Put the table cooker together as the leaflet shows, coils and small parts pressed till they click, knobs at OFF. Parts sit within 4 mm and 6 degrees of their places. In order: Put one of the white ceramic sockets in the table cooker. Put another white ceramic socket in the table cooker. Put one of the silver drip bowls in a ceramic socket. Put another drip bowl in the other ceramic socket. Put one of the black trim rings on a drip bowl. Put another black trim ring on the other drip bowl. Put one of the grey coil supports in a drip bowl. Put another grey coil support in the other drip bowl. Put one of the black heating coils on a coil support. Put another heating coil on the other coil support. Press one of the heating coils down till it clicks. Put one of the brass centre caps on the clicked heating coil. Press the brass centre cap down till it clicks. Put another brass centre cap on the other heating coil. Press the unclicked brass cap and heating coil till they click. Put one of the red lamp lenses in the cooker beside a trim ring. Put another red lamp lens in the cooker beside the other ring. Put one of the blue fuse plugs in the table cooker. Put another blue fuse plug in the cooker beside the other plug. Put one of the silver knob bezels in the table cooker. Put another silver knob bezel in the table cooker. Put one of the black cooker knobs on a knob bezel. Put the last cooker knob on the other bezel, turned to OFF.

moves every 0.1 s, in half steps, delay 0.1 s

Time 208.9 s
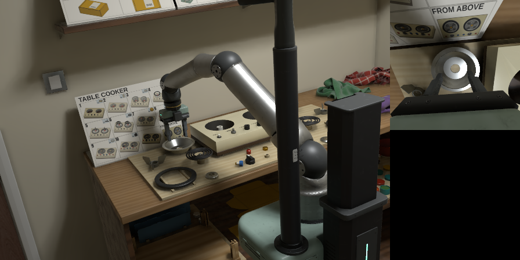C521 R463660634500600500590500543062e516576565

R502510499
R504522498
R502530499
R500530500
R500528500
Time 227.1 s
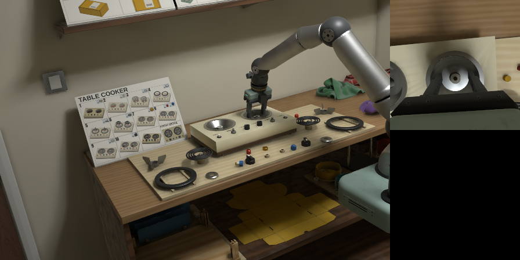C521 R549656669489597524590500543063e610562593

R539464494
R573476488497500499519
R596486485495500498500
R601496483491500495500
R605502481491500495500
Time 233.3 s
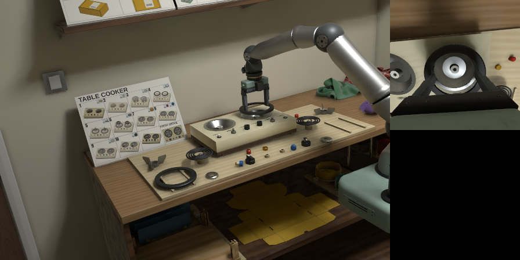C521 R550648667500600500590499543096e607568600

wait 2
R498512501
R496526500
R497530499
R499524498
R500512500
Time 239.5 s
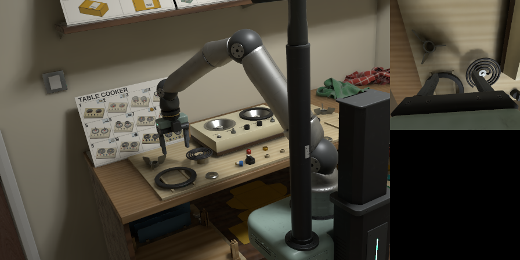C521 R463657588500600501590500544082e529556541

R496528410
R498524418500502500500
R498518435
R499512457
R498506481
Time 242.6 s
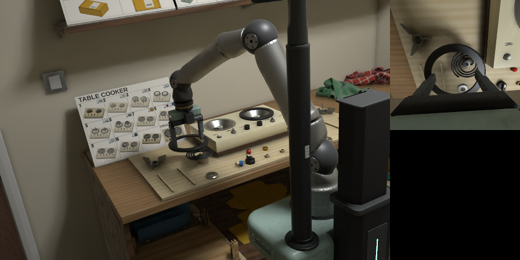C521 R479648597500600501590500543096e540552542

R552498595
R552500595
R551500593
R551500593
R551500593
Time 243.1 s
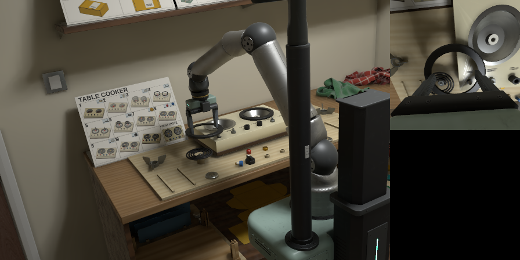C521 R493648621500600500590500543096e540555551

R550498592
R547498584
R537500565
R523500544
R511500521
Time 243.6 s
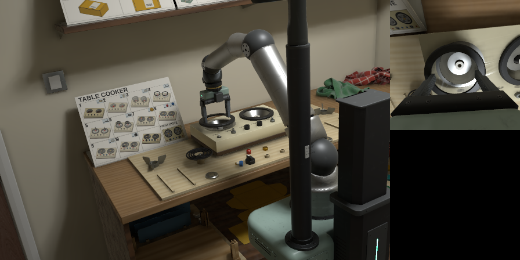C521 R507648645500600500590500543096e541563566

hold
hold
hold
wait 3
R500512500
R501526502
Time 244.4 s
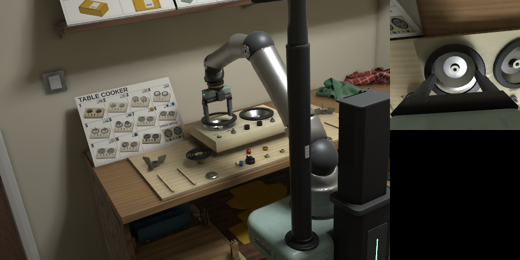C521 R508648647500600501590499543096e541563567

R501530502
R500522500
R500510500
R500504500
hold
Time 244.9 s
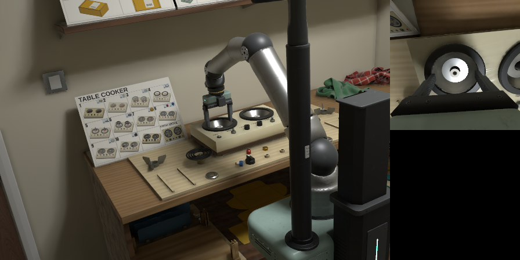C521 R508654647500600501590500543096e541565568

hold
R500500500500500500490
R500498500
hold
hold
hold
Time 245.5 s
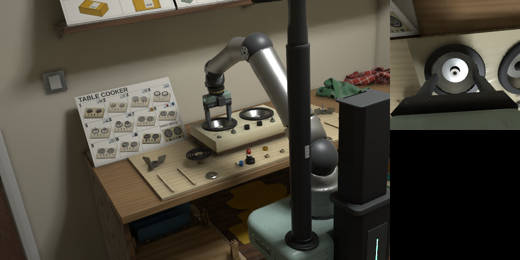C521 R508654647500600501590500543086e541565568

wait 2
R497484497
R488470492500498500460
R460474478500494500460
R430488463500490500460
R411500451499484498466
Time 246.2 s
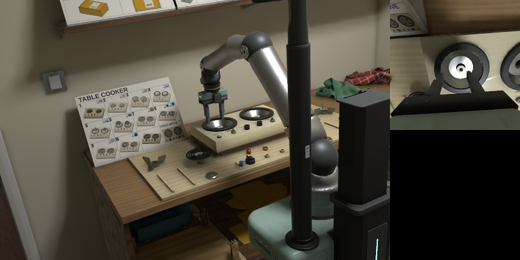C521 R499649642500600501588500547046e539564565

R410508447500480500500e461506480
R411514449500480500500
R411514449500478500500
R409516450500478500500
R408516448500478500500
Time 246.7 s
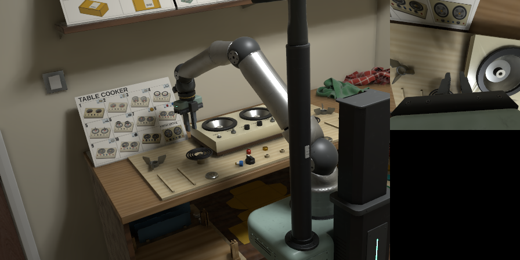C521 R473652628501600501577499564022e528567561

R408516448500478500500
R411516449500478500500
R408516448498478501500
R411518449498478501500
R414518452501480502500
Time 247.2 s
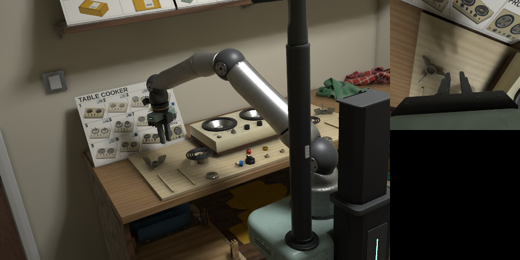C521 R448657614501600500562500579022e515575559

R419514454501484502500
R437510464500490500500
R457508477500494500500
R480504489
hold
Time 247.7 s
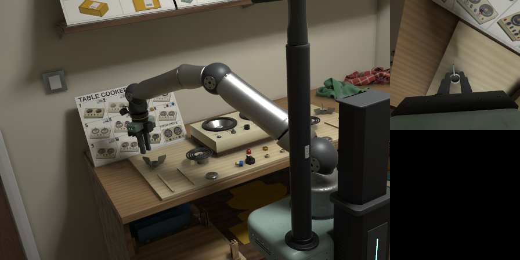C521 R433659606501600500554499584022e507583558

hold
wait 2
R500500500
R500502500
R502510499
R503520501
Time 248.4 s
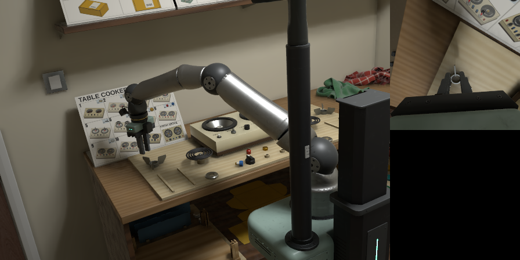C521 R433660606500600500554500584022e507583558

R501526502
R500530500
R500528500
R500522500
R500512500
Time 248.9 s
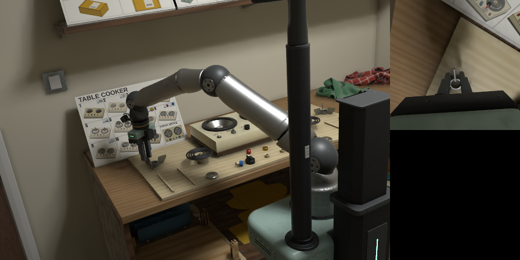C521 R433667606500600500554500584022e506584558

hold
hold
R500500500500500500478
hold
hold
hold
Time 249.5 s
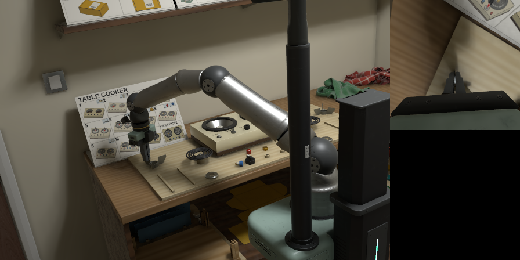C521 R433668606500600500554500584002e506585558

hold
hold
R503484503
R509466507500502500500
R531456522500504500500
R553456538500508500500
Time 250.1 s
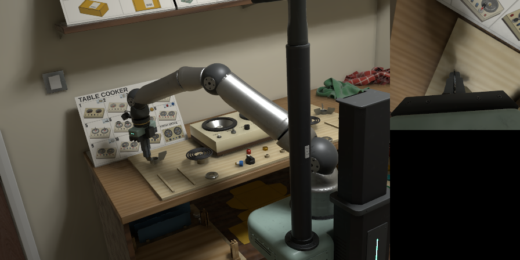C521 R436662608500600501555499583002e509581558

R569458549500514500500
R574462551499518498500
R577468554499518498500
R580470555500518500500
R580470555500520500500
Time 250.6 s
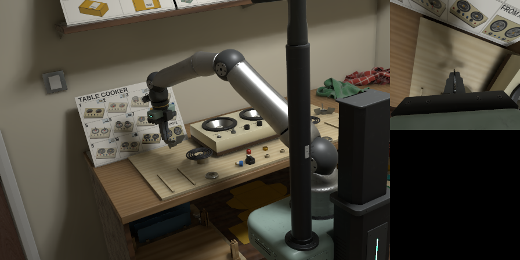C521 R457652623500600501568500573002e521572561

R578470556500520500500
R576472556500520500500
R578470556499520498500
R580472555499520498500
R578472556500520500500
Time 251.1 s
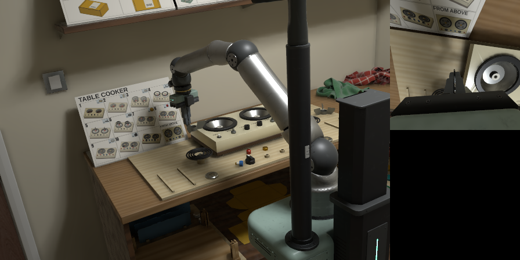C521 R479644638500600500581500559002e531568565

R581472557500520500500
R578478556500518500500
R575490553500516500500
R569504549500512500500
R546520532502508499500
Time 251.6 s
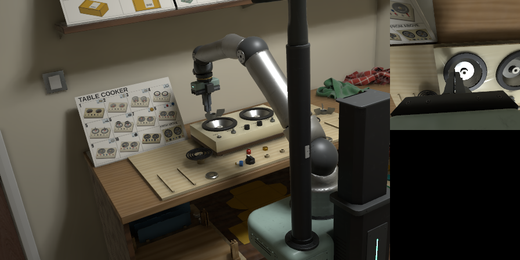C521 R501640653500600500589500545002e539568571

R522528515
R506518504
hold
hold
hold
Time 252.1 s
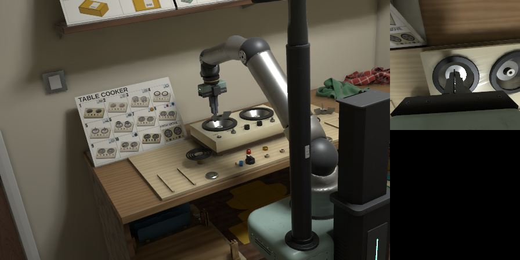C521 R504644655500600501590499543002e539569572

hold
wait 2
R500512500
R501526502
R499534503
R498536501
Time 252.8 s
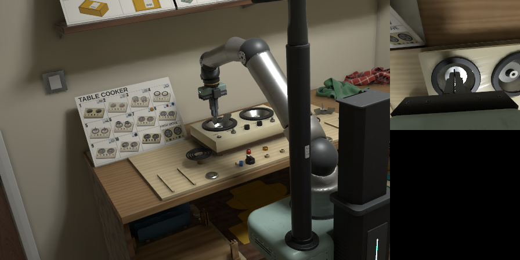C521 R504649655500600501590499543002e539570573

R499532498
R500524500
R500518500e490506502
R500518500
R500510500
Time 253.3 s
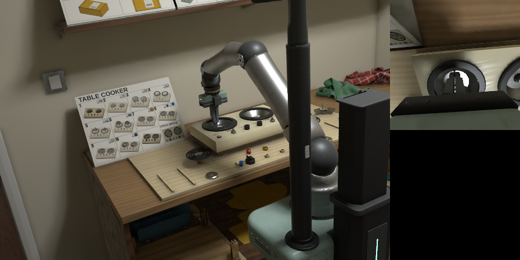C521 R503656655500600501590499543002e537571574

hold
hold
R500500500500500500514
hold
hold
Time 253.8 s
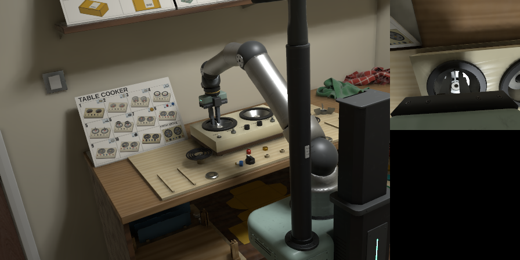C521 R504656655500600501590500543016e537572574

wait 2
R500484500
R500470500
R500466500
R500468500
R500480500
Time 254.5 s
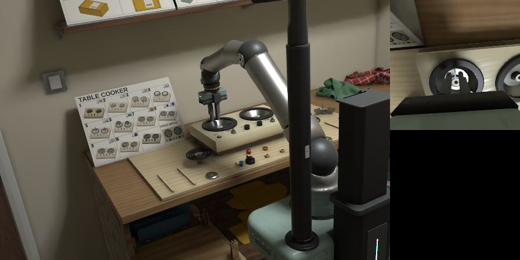C521 R503650655500600501590500543016e538570573

hold
hold
hold
B500499500
B500493500
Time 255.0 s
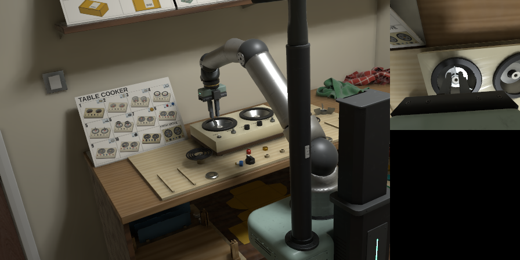C521 R504648655500600501590500543016e538570573

B500483500
B500471500
B499460500
B499451500
B500444501
